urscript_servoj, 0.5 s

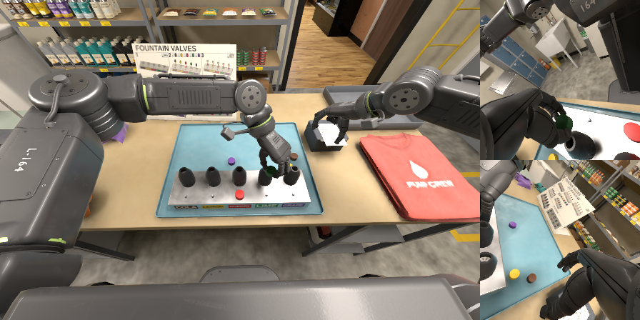R joints 122 74 -122 117 92 -49 9, 486 -266 175, 0 0 -100, 83 56 0, 65, tips 12 0 104, 20 78 106, 6 78 105, -8 34 56, -18 33 50. L joints 96 14 -98 96 126 -61 -59, 381 -92 142, 1 0 -100, 64 77 1, 20, tips 13 -24 104, 20 -57 105, 5 -57 105, -8 -34 48, -18 -34 44. Torso joints 665. Base. Head -1 53. Camera 127 -3 527, 60 -1 -80, -2 -100 0
servoj([2.1339, 1.2860, -2.1232, 2.0467, 1.6037, -0.8563, 0.1643]) # right
rq_move(48) # right
set_thumb([0.012, 0.000, 0.104]) # right
set_index([0.020, 0.078, 0.106]) # right
set_middle([0.006, 0.078, 0.105]) # right
set_ring([-0.008, 0.034, 0.056]) # right
set_little([-0.018, 0.033, 0.050]) # right
servoj([1.6710, 0.2444, -1.7026, 1.6676, 2.1908, -1.0608, -1.0245]) # left
rq_move(191) # left
set_thumb([0.013, -0.024, 0.104]) # left
set_index([0.020, -0.057, 0.105]) # left
set_middle([0.005, -0.057, 0.105]) # left
set_ring([-0.008, -0.034, 0.048]) # left
set_little([-0.018, -0.034, 0.044]) # left
set_torso([0.665])
set_base([0.000, 0.000, 0.0000])
set_head([-0.0244, 0.9244])

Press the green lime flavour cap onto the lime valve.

servoj([2.1335, 1.2860, -2.1237, 2.0476, 1.6011, -0.8553, 0.1659]) # right
rq_move(46) # right
set_index([0.020, 0.079, 0.105]) # right
set_middle([0.006, 0.079, 0.105]) # right
servoj([1.6058, 0.2432, -1.7639, 1.7477, 2.1300, -0.9913, -1.0443]) # left
rq_move(238) # left
set_thumb([0.014, -0.037, 0.100]) # left
set_index([0.019, -0.050, 0.103]) # left
set_middle([0.005, -0.050, 0.102]) # left
set_ring([-0.008, -0.035, 0.047]) # left
set_little([-0.018, -0.035, 0.043]) # left
set_base([0.000, 0.000, 0.0001])
